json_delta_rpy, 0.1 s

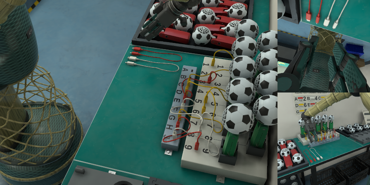R 716 -57 161, -65 12 -75, -19 -98 0, 32. Camera 798 -1071 889, -9 68 -73, 100 8 -5

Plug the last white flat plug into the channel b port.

{"arm": {"position": {"x": -11.0, "y": 3.1, "z": -10.1}, "rotation": {"roll": 0.8, "pitch": 4.0, "yaw": 0.2}}}
